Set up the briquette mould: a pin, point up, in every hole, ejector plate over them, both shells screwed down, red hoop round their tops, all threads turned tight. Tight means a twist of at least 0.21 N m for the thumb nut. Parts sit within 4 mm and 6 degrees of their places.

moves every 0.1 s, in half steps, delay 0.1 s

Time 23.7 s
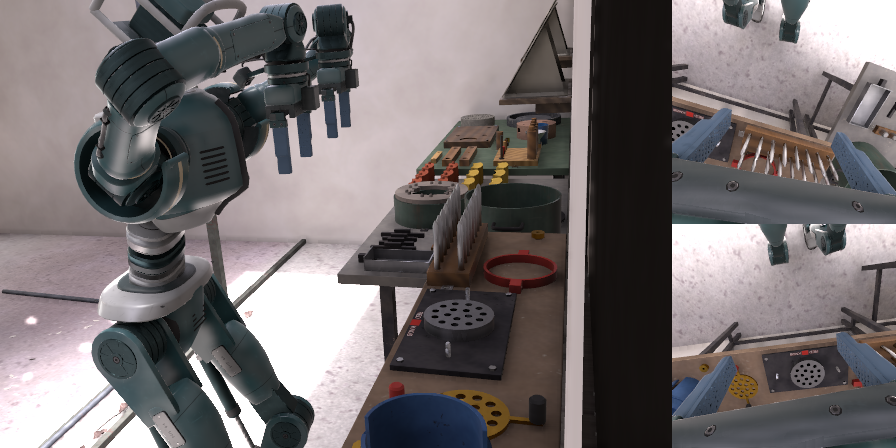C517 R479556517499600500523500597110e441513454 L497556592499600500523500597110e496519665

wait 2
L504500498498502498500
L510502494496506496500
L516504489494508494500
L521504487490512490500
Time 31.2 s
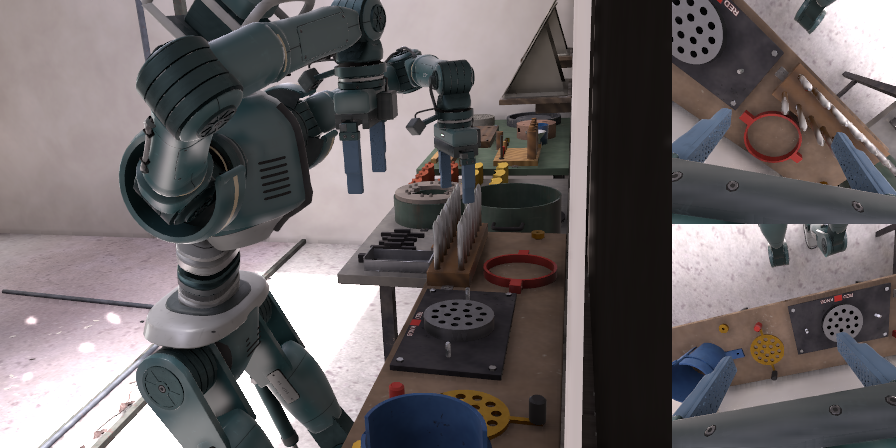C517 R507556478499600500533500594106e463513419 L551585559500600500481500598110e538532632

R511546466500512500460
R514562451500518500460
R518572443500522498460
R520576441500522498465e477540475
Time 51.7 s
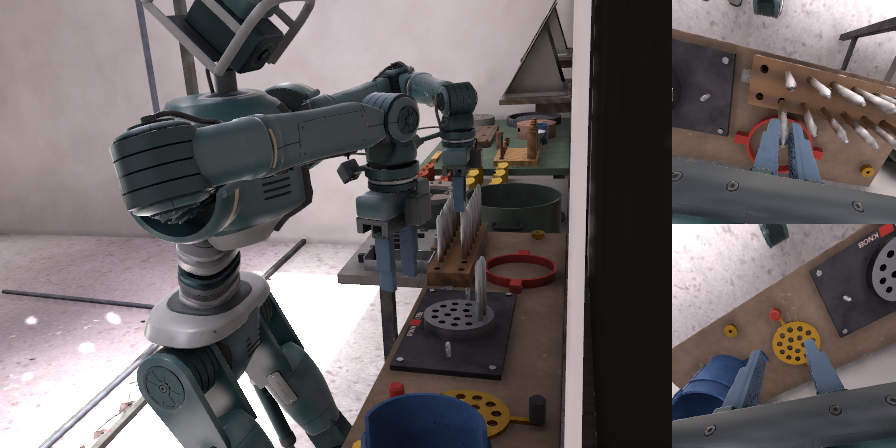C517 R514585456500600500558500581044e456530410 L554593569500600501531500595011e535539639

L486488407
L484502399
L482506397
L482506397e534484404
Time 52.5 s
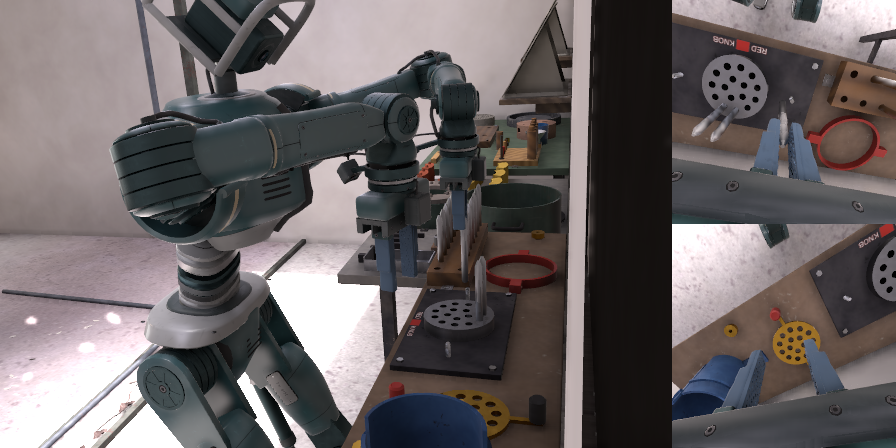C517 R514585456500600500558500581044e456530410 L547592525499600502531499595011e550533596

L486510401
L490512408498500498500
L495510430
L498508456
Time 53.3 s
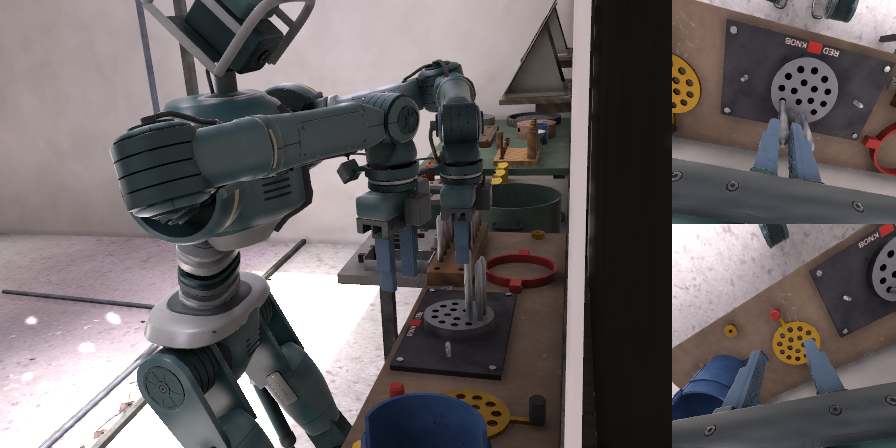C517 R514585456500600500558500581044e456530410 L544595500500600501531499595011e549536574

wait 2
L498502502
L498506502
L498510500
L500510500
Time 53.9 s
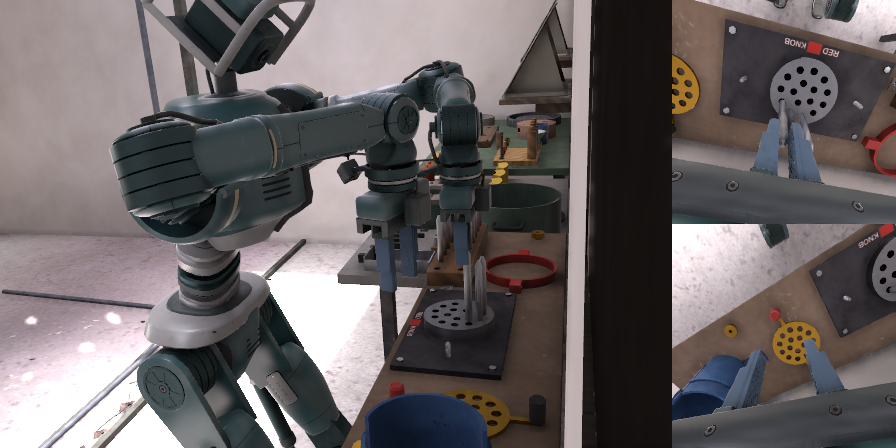C517 R514585456500600500558500581044e456530410 L544596500500600501531499595011e549536574

L498510500
L498512500
L500512502e500500500
L500510500e500498500
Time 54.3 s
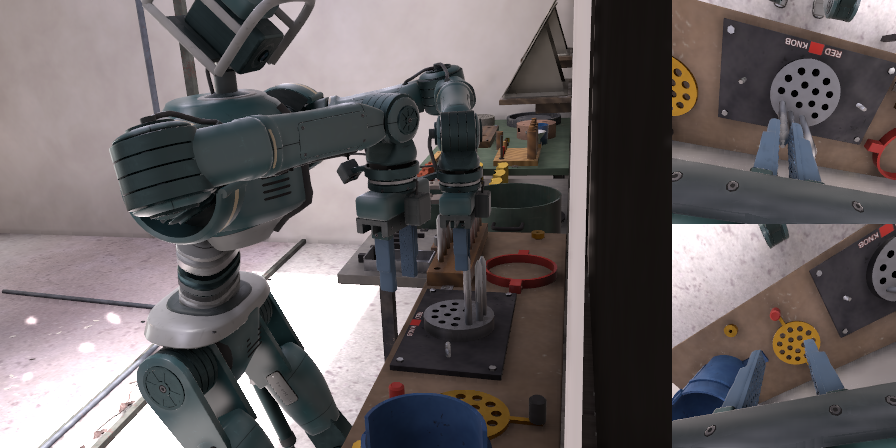C517 R514585456500600500559500581044e456530410 L543599500500600500531500595011e549537574

L500510500
L500512500
L500512500
L500508502
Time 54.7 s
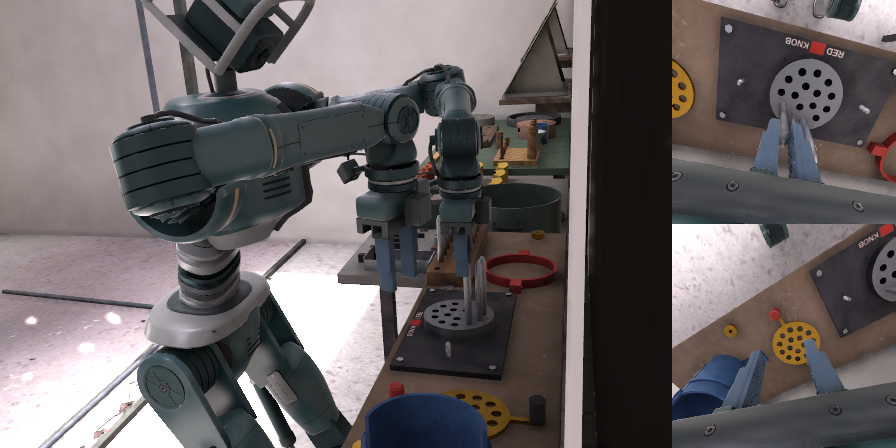C517 R514585456500600500558500581044e456530410 L543601500500600501531499595011e549538574

L500504502500500500510
L500502500500500500504
hold
L500500500
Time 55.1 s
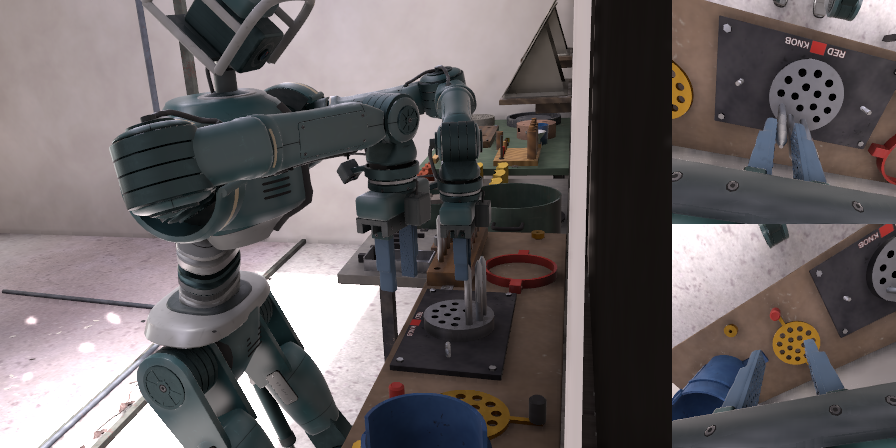C517 R514585456500600500558500581044e456530410 L543602500500600500531500595015e549539574

hold
hold
hold
hold
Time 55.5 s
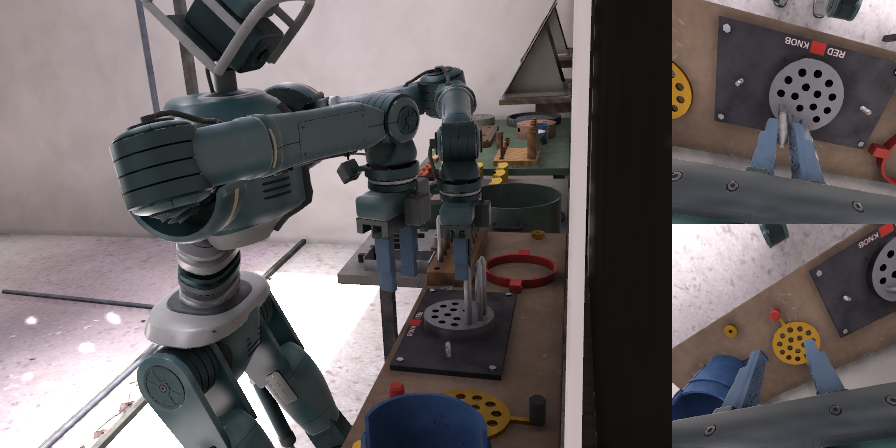C517 R514585456500600500559500581044e456530410 L543602500500600501531499595015e549539574

L500486500
L500470500
L500454500
L500448506500500502511
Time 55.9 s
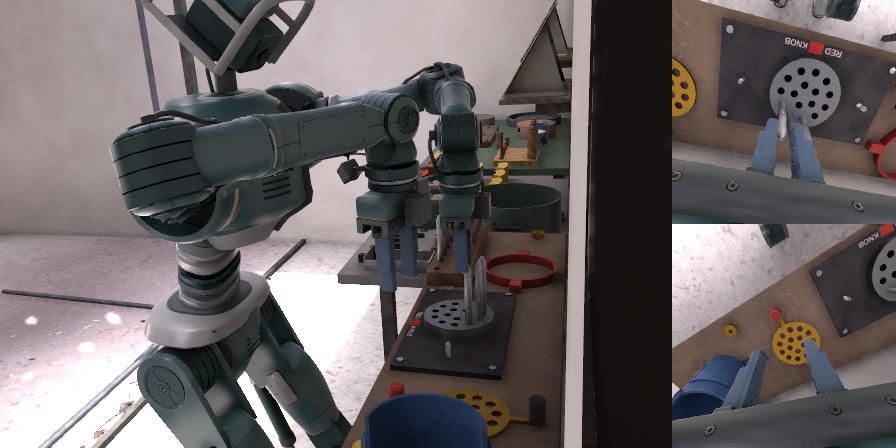C517 R514585456500600500559500581044e456530410 L543598500500600501531499595015e549537574

L502458536500502500500
L501476572
L500490592500504500500
L500498598500506502500
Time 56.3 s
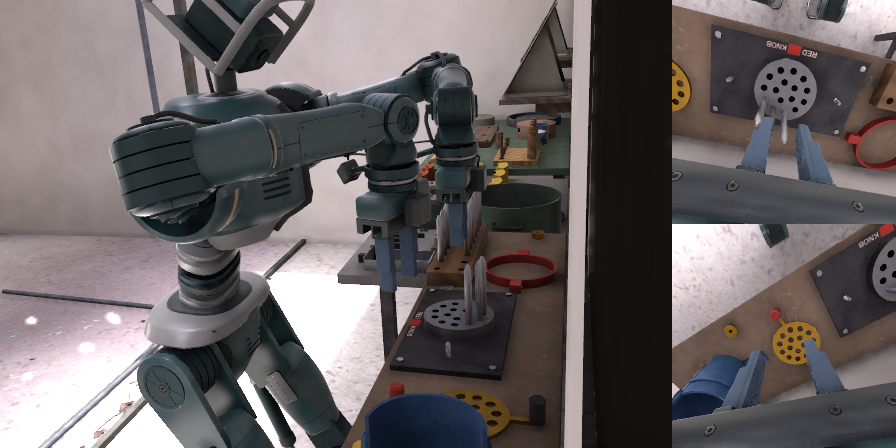C517 R514585456500600500558500581044e456530410 L544590511500600500533500595026e550533583

L500502600502506502500e494496598
L498502600502506500500
L498502600500506500500
L500502602
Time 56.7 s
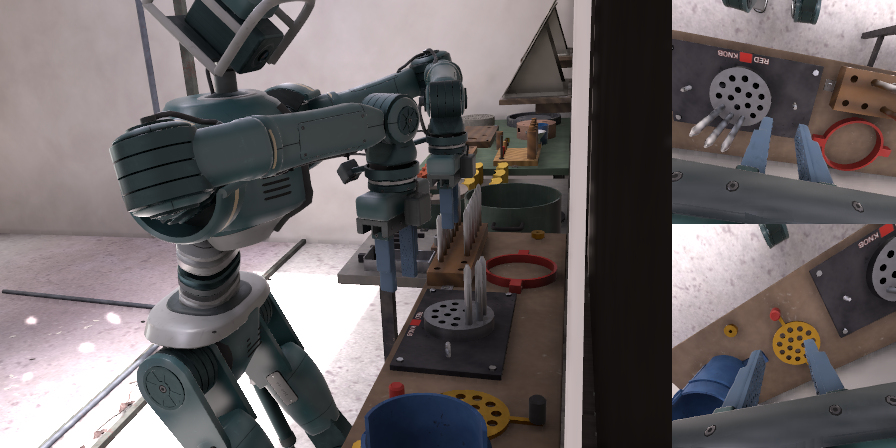C517 R514585456500600500558500581044e456530410 L543590536500600500538500593026e548533611

L500504602502504500500
L500502600502506500500
L500502600502506502500
L500504598502506502500e444516588
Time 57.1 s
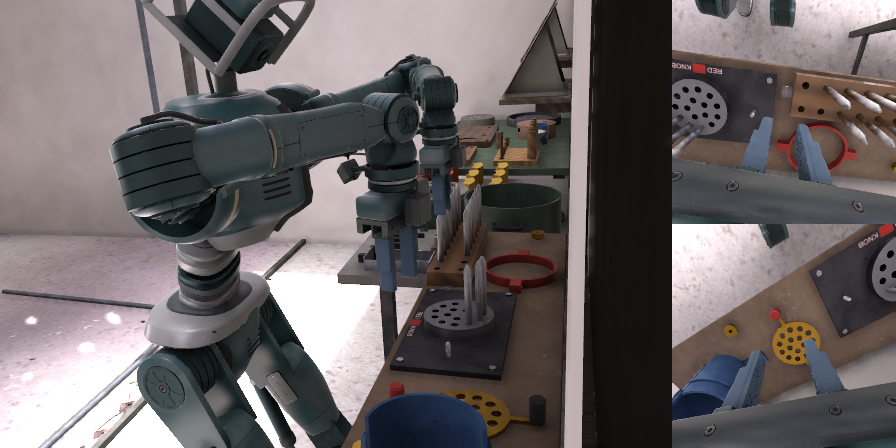C517 R514585456500600500558500581044e456530410 L543591558500600500541500591026e538538633

L500518590502504500500
L499534572502502500500
L498546542502502500500
L501550514
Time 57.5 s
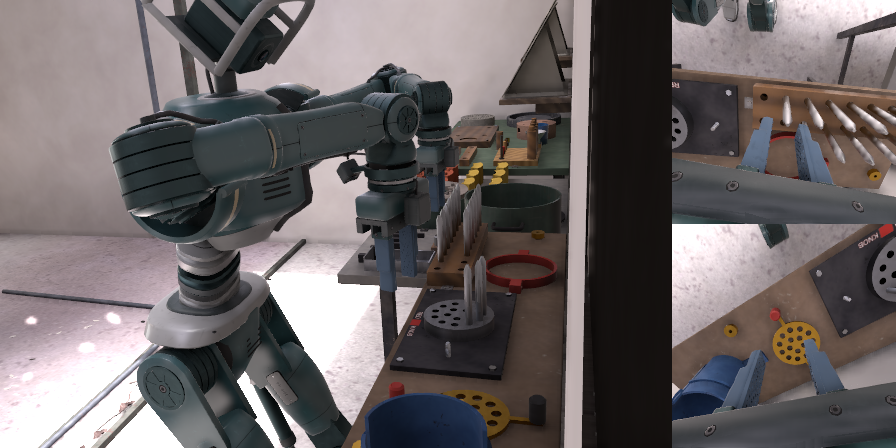C517 R514585456500600500558500581044e456530410 L543598574500600500544500590026e528543647

L500540500
L500528498
L500514500
hold
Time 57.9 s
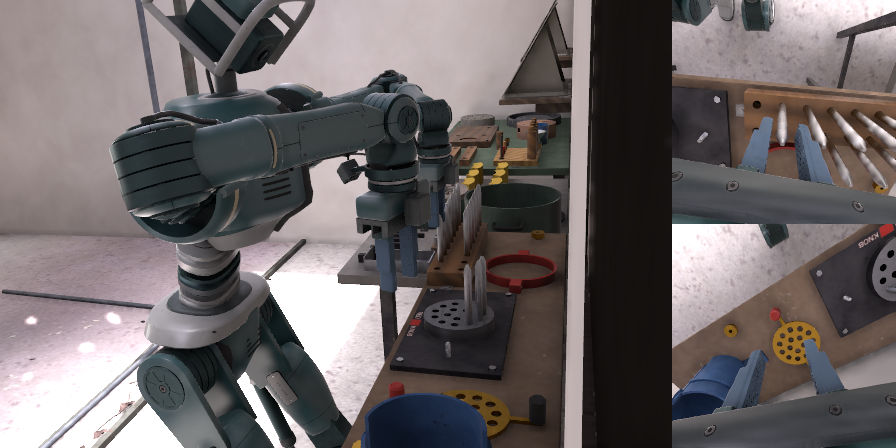C517 R514585456500600500559500581044e456530410 L543604574500600501544499590026e528545647

hold
L500498500500500500474
hold
hold
hold
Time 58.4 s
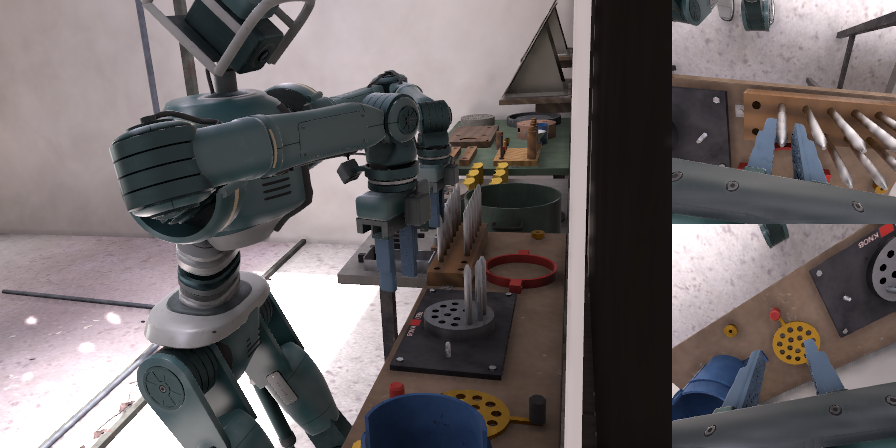C517 R514585456500600500558500581044e456530410 L543604574500600501544499590012e528545647

hold
hold
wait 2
L500484500
L500468500
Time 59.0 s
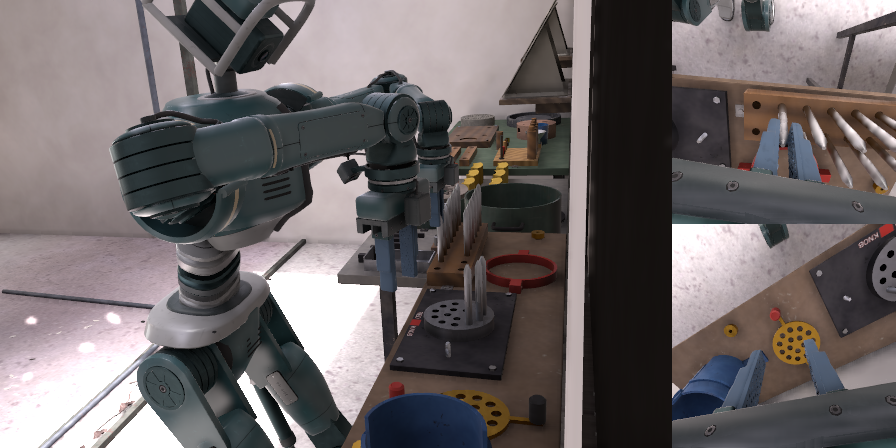C517 R514585456500600500558500581044e456530410 L543603574500600501544499590011e528545647

L500450500
L502442494
L507452466e525468471
L511468433
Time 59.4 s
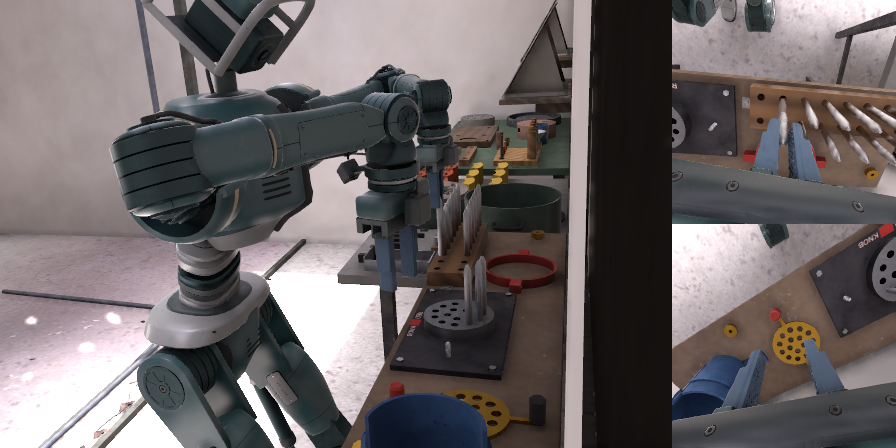C517 R514585456500600500558500581044e456530410 L543593573500600501544499590011e528543646

L514486411
L516500401
L512508399498500500500
L510508400e542486406
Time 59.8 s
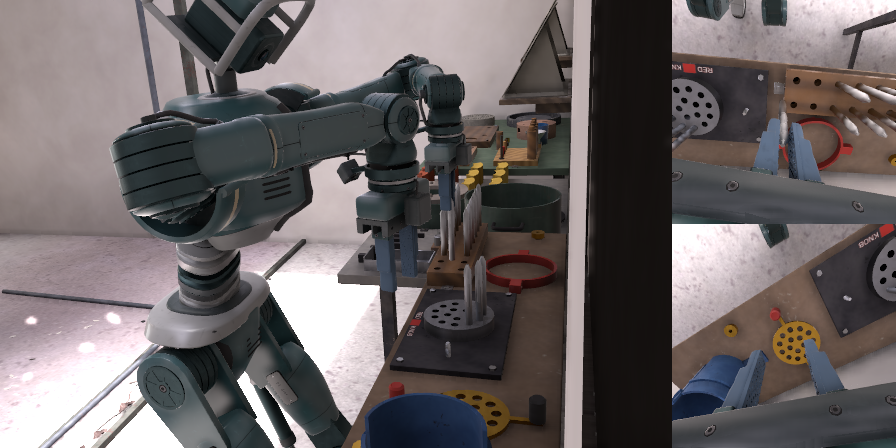C517 R514585456500600500559500581044e456530410 L546590553500600502544499590011e540536630

L508506402
L506506402
L504508402
L502508402
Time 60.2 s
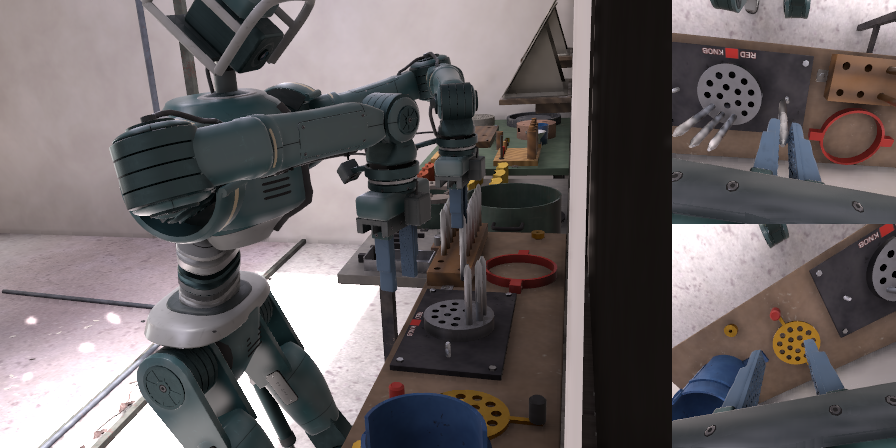C517 R514585456500600500558500581044e456530410 L548592531499600501544499590011e549535608

L494510406
L486510412e500500414
L485510437e497500438
L488508460e496500462
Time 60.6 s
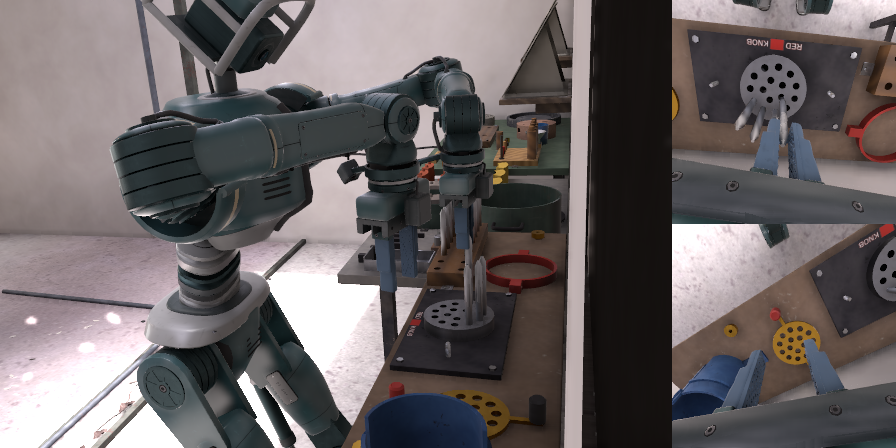C517 R514585456500600500558500581044e456530410 L546594510500600501544499590011e550535584

L493504484
L498500496
hold
hold
hold
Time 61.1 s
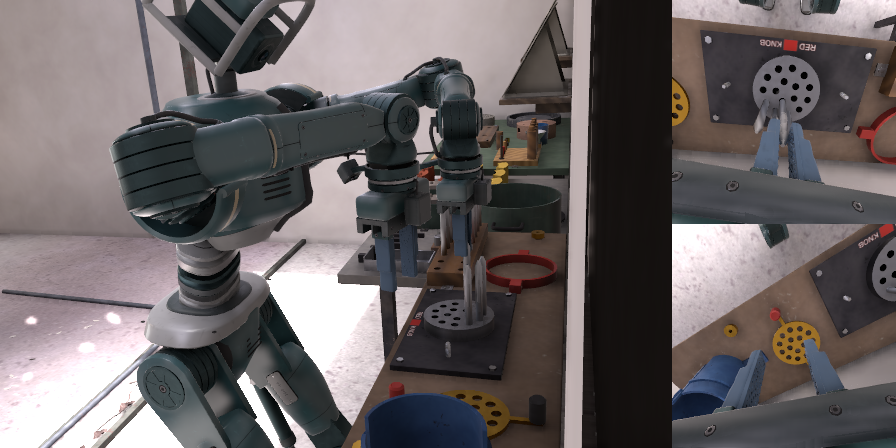C517 R514585456500600500558500581044e456530410 L545595507500600501544499590011e550535581

L500502500
L500504500
L500508500
L500510500
L500510500
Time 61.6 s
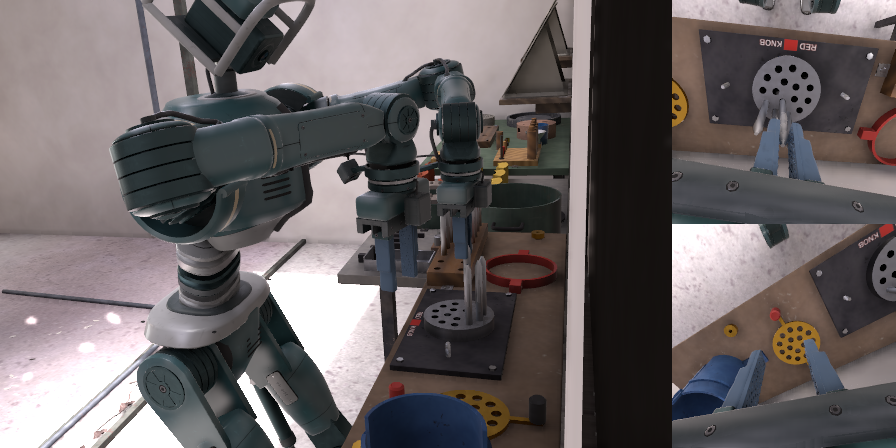C517 R514585456500600500558500581044e456530410 L545597507500600501544499590011e550536581

L500510500
L500510500
L500510500
L500510500
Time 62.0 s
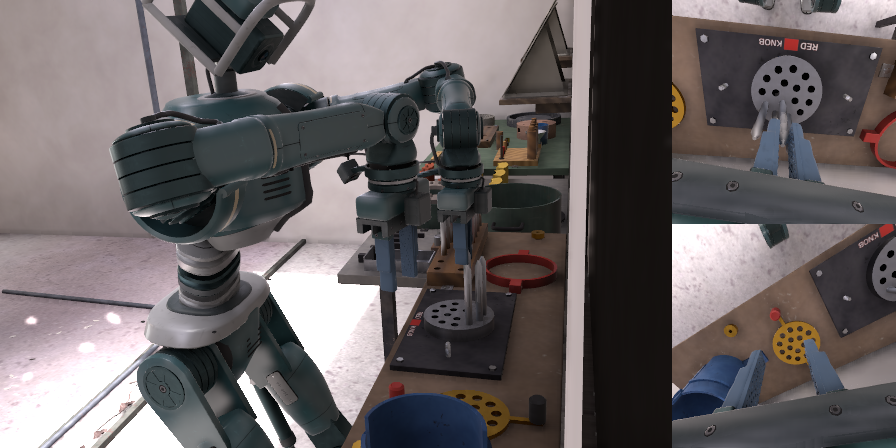C517 R514585456500600500559500581044e456530410 L545599507500600501544499590011e550537581

L500510500
L500510500
L500510500
L500508500
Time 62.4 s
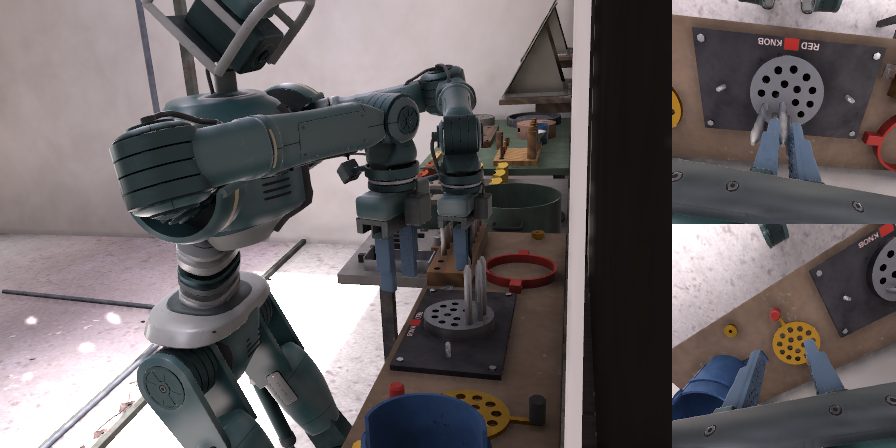C517 R514585456500600500558500581044e456530410 L545602507500600501544499590011e551539581

L500504500500500500510
L500502500500500500504
hold
hold
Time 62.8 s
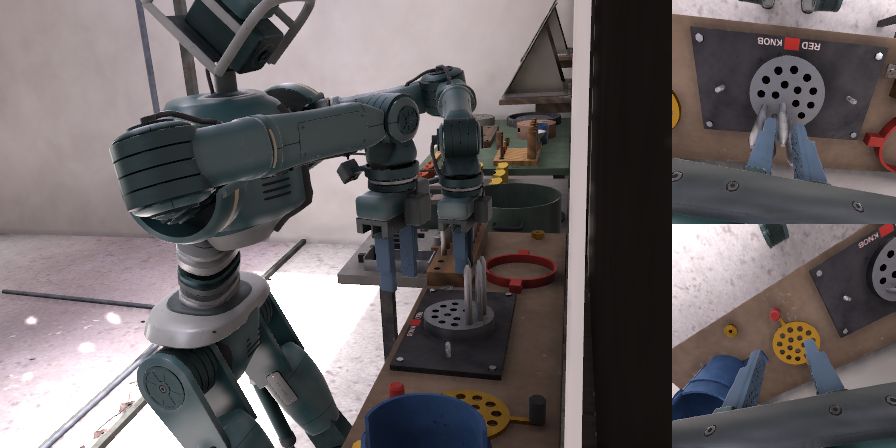C517 R514585456500600500558500581044e456530410 L545602507500600501544499590015e551539581

hold
hold
L500484500
L500468500
L500454500
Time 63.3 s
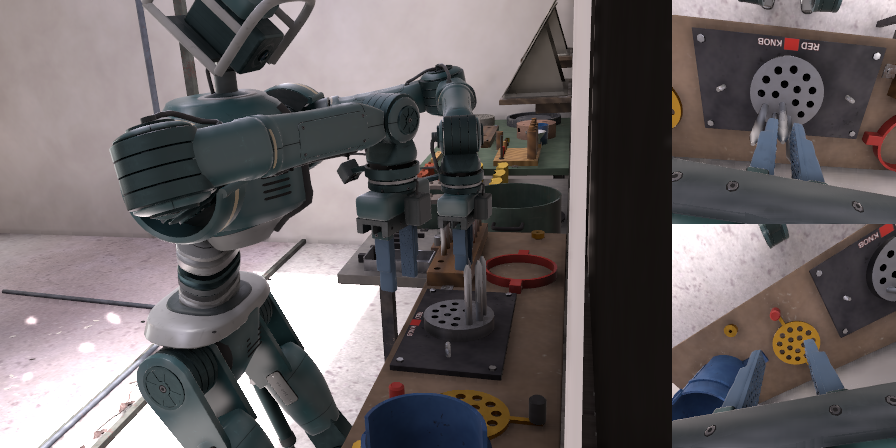C517 R514585456500600500558500581044e456530410 L545599507500600501544499590015e550537581

L502448506500500500511
L508458536
L513476572
L516490591
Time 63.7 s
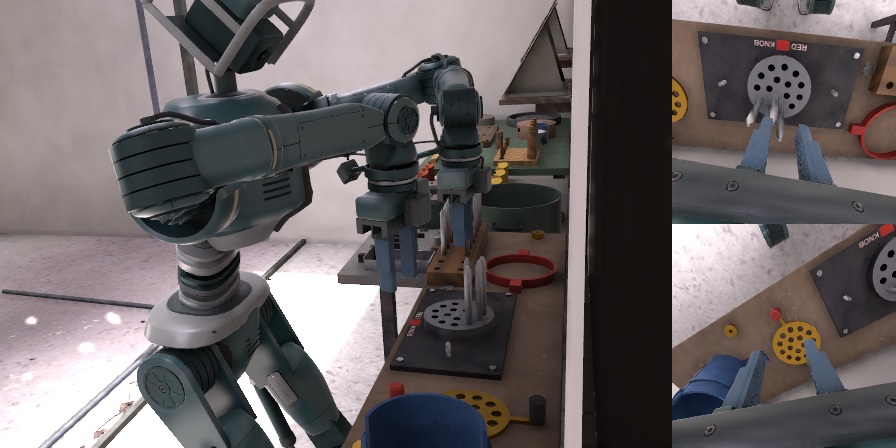C517 R514585456500600500558500581044e456530410 L546590515500600501544499590026e550534590

L516500595e494498594
L516502599
L516502599
L518502599
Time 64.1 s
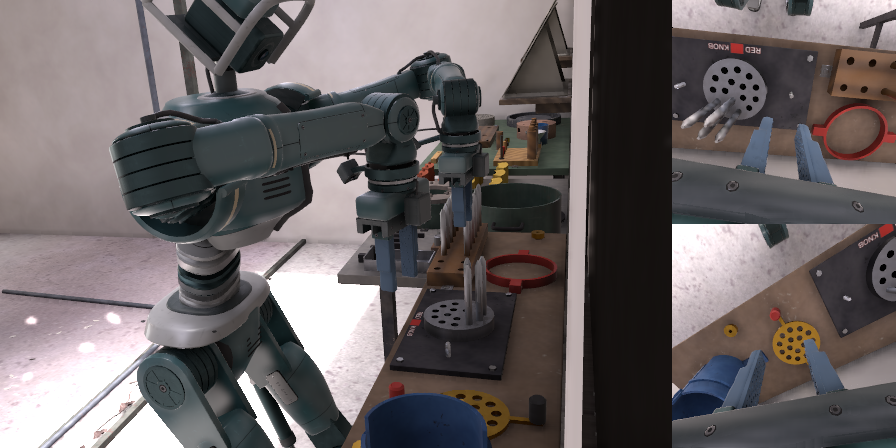C517 R514585456500600500558500581044e456530410 L550590534500600500544500590026e549534606

L518502599
L518502597
L516502597e455510582
L516502597
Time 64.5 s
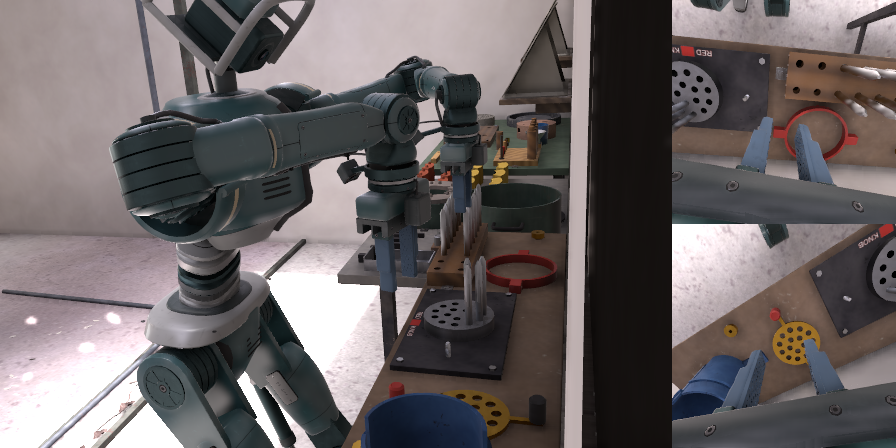C517 R514585456500600500558500581044e456530410 L554591559500600500544500590026e539538632

L516504597
L516518587
L511536572
L506546542
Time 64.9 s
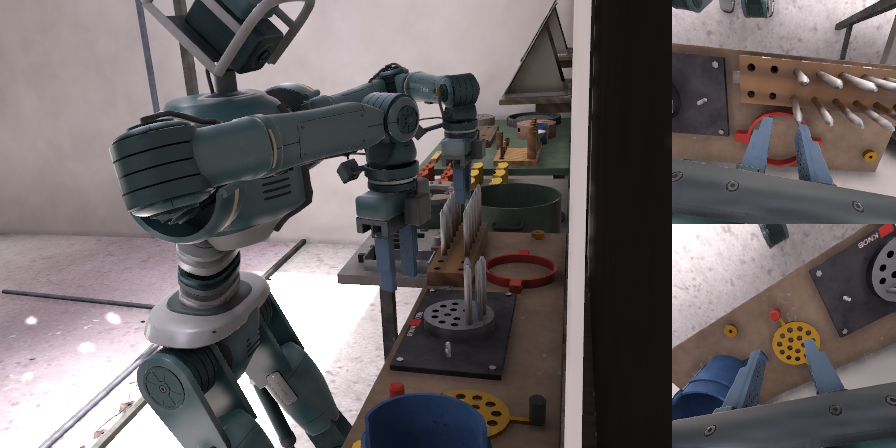C517 R514585456500600500558500581044e456530410 L557594576500600500544500590026e530542644

L503548512502500500500
L500540500
L500528498
L500514500
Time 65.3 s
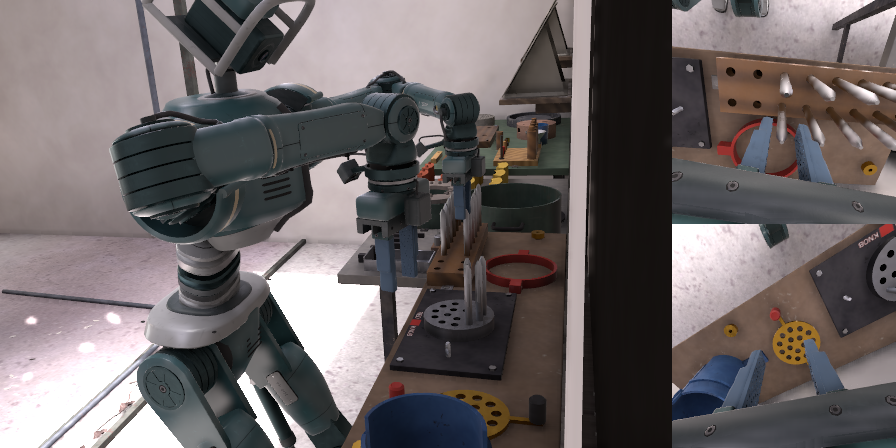C517 R514585456500600500559500581044e456530410 L557604579500600500544500590026e527546648

hold
hold
L500498500500500500474
hold
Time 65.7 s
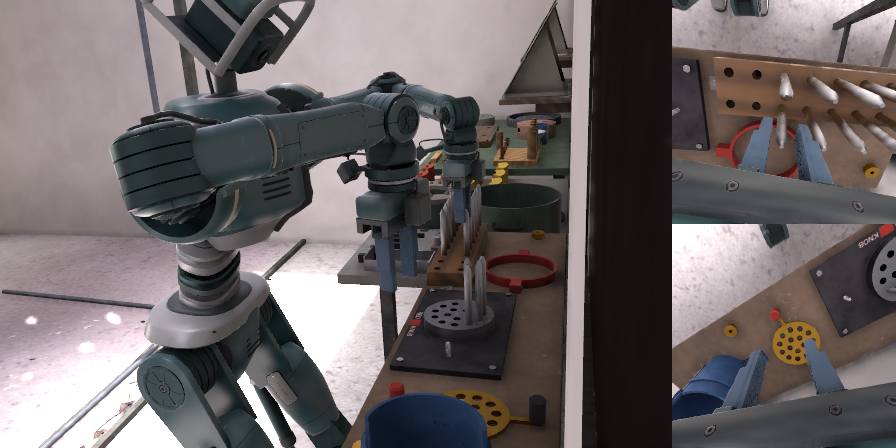C517 R514585456500600500558500581044e456530410 L557604580500600501544500590021e527546648

L500500500
hold
hold
hold
L500484500
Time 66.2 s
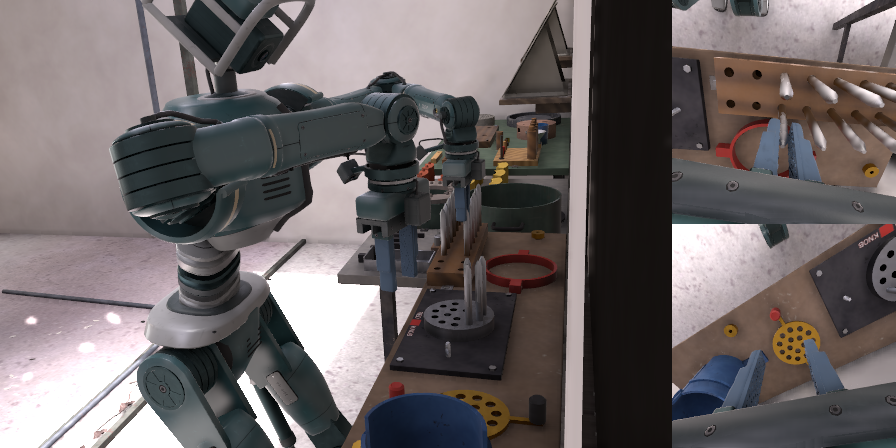C517 R514585456500600500558500581044e456530410 L557604580500600500544500590011e527546648

L500468500
L502450500e498480500
L500442494
L493450466
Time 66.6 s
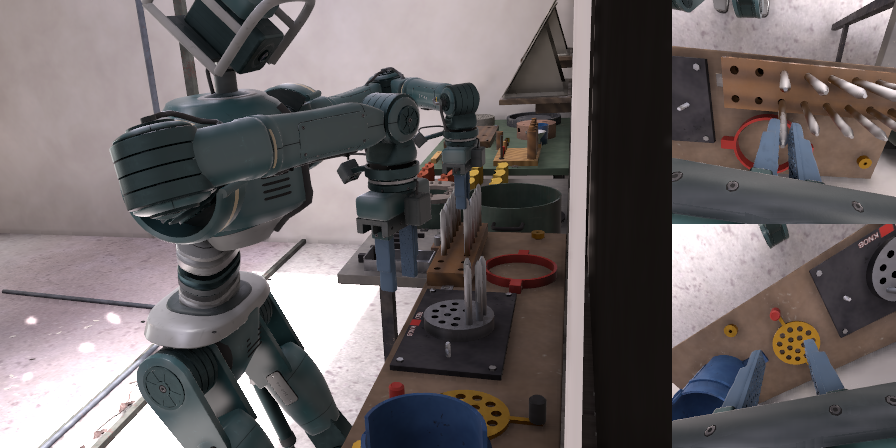C517 R514585456500600500558500581044e456530410 L557594579500600500544500590011e527543647

L483466437
L478484417
L476498407e551478430
L474506405e549478424
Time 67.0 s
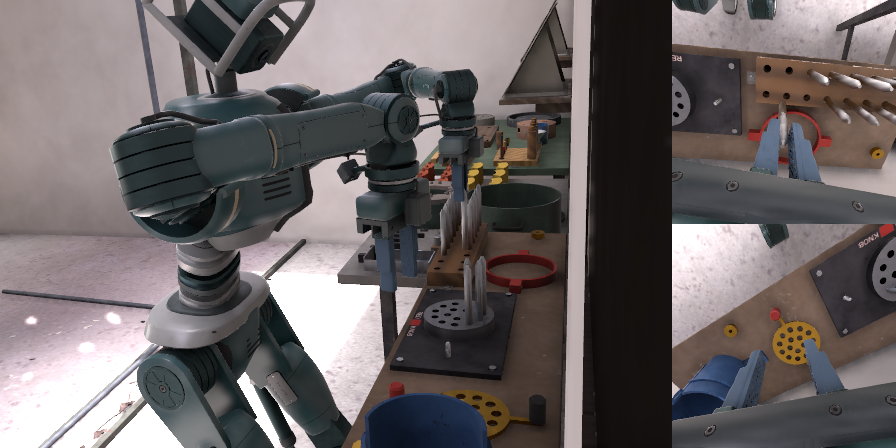C517 R514585456500600500559500581044e456530410 L553590562500600501544499590011e537538635

L474506405e545482418
L474504405498500500500e540488414
L474504405e534490412
L474506405e528490409
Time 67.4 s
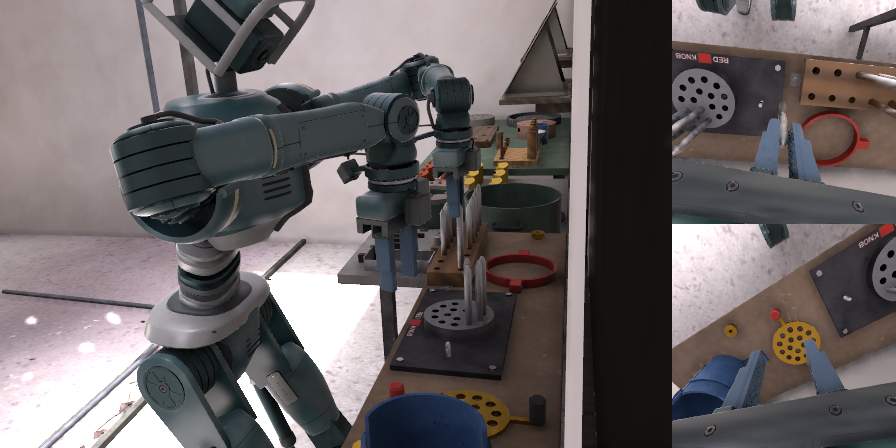C517 R514585456500600500558500581044e456530410 L547591541500600501544499590011e547535615

L474506407e522492407
L476504407e516494407
L476506407e510498405
L482510409e504502410
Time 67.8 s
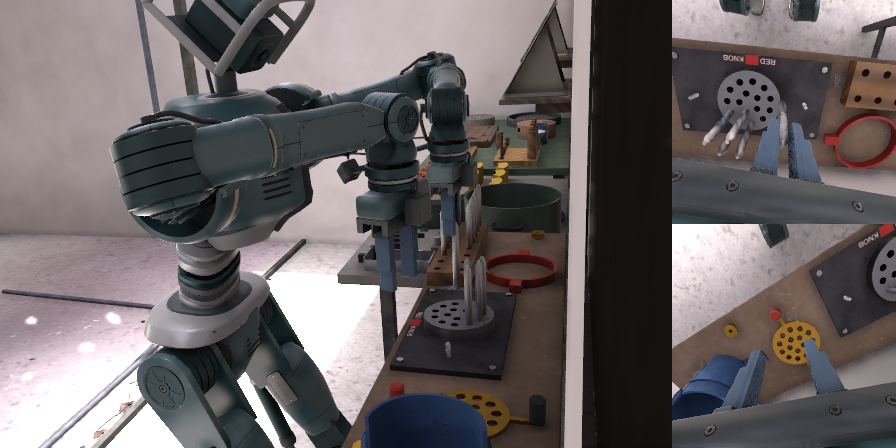C517 R514585456500600500558500581044e456530410 L542593521500600501544499590011e550534594

L488512414
L493510438
L496506462
L499502484
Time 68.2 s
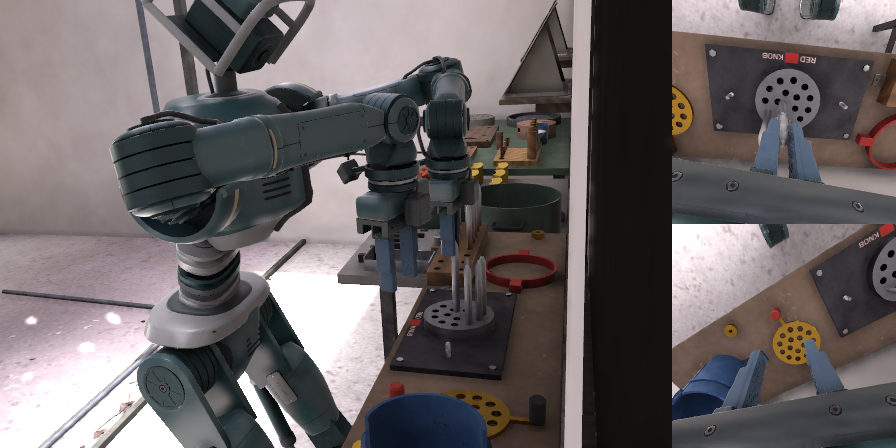C517 R514585456500600500558500581044e456530410 L540595506500600501544499590011e550535580

hold
hold
L500500500
L500502500
L498504502
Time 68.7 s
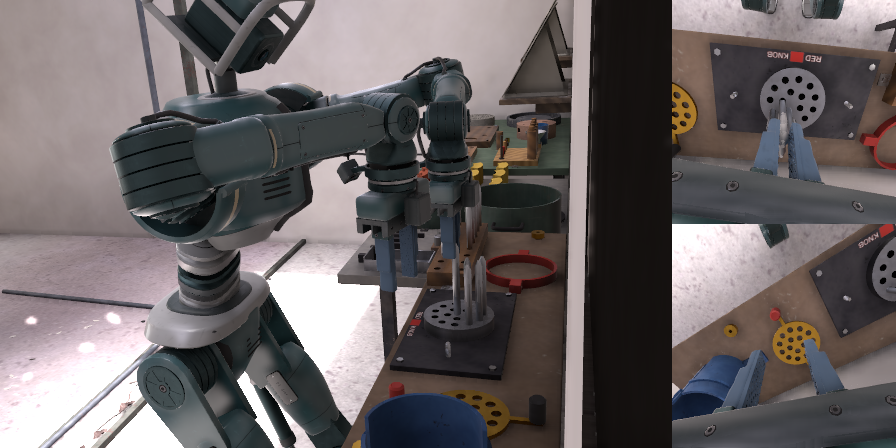C517 R514585456500600500558500581044e456530410 L540595506500600501544499590011e550535579

L498506502
L500510500
L500512500
L500510500
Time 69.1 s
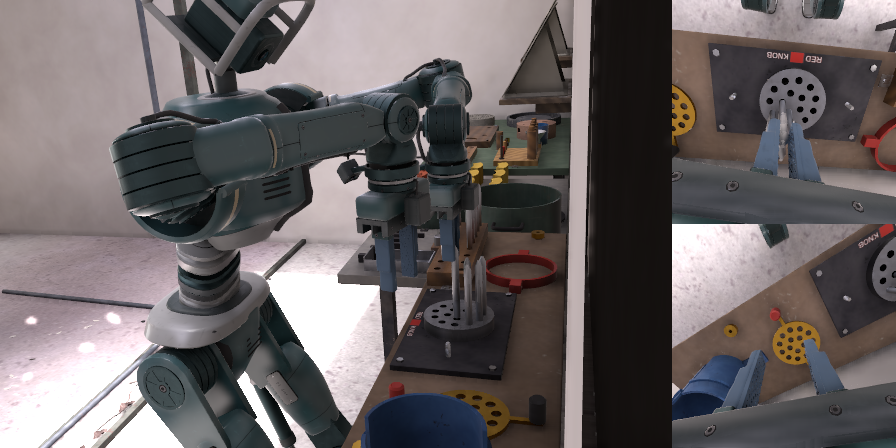C517 R514585456500600500558500581044e456530410 L540597506500600501544499590011e550536579

L498510500
L498510500
L500510500
L500510500
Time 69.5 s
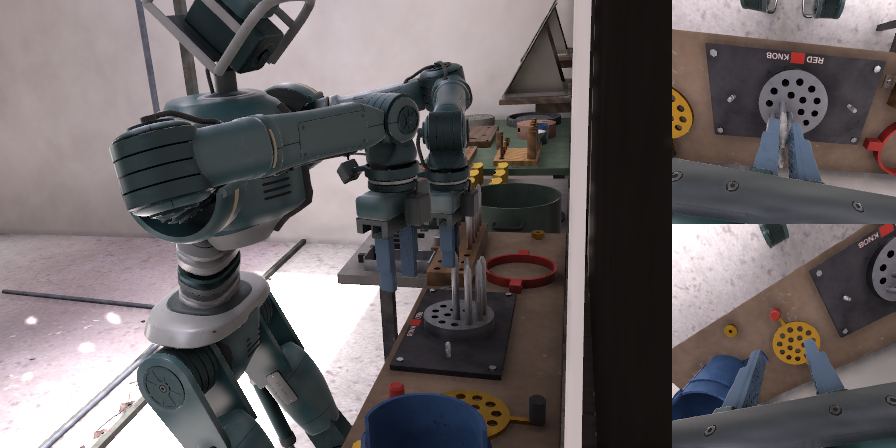C517 R514585456500600500559500581044e456530410 L539599506500600501544499590011e550537579

L500512500
L500510500
L500506500
L500504500500500500510
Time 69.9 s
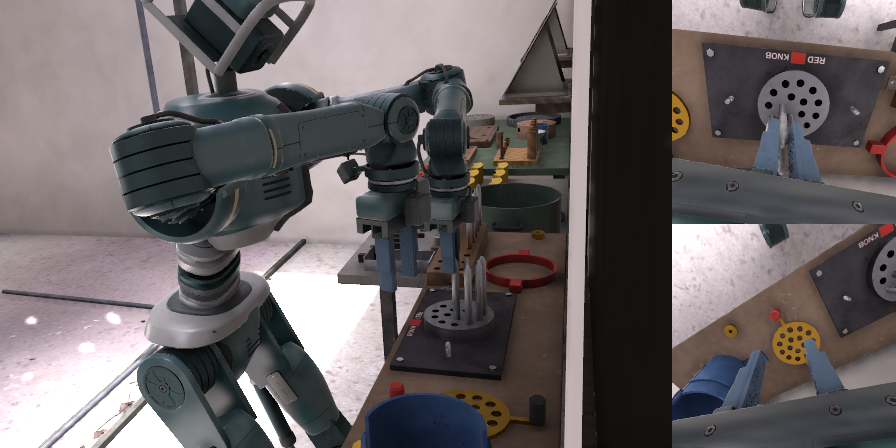C517 R514585456500600500559500581044e456530410 L540602506500600501544499590011e550538579

L500502500500500500504
hold
hold
hold
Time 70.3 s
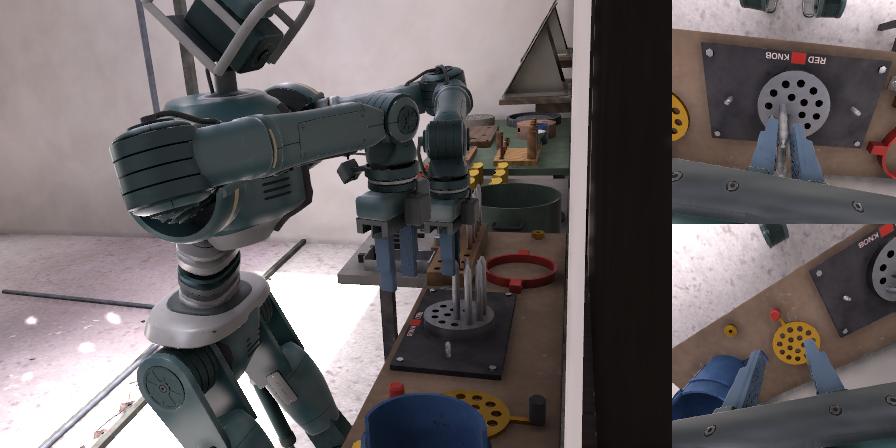C517 R514585456500600500558500581044e456530410 L540602506500600501544499590015e550539579

hold
L500486500
L500470500
L500454500
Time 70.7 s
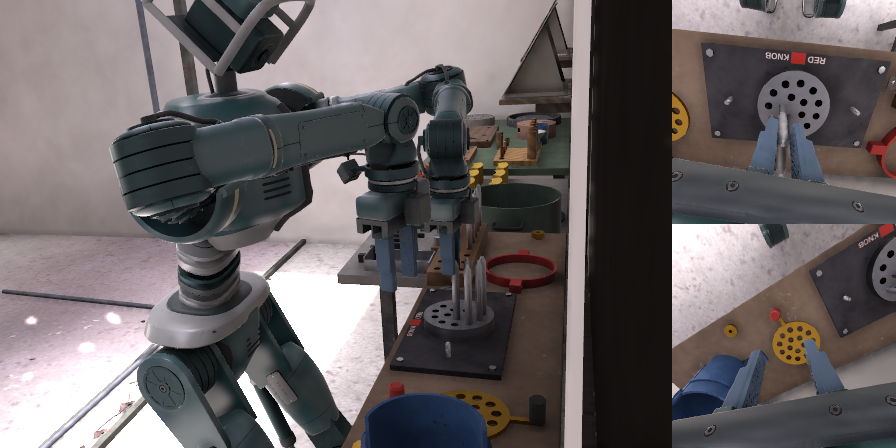C517 R514585456500600500558500581044e456530410 L540601506500600501544499590015e550538579

L500448506500500500511
L504458540500502500500
L507476578500506500500
L510490598500508500500e500492598
